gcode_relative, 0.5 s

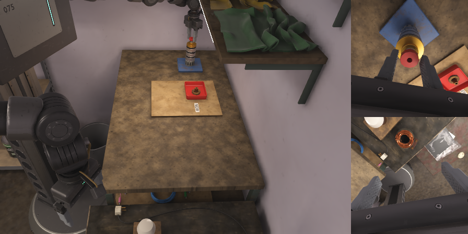R 538 -333 285, 0 0 -100, 0 -100 0, 110. L 377 817 191, 0 -1 -100, 88 -47 0, 40. Base. Camera 880 -578 929, -28 68 -68, 91 42 4

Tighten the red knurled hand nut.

T2 G91 G1 X-0.1 Y0.5 Z-0.4 A-0.1 B0.0 C55.5 S40.0
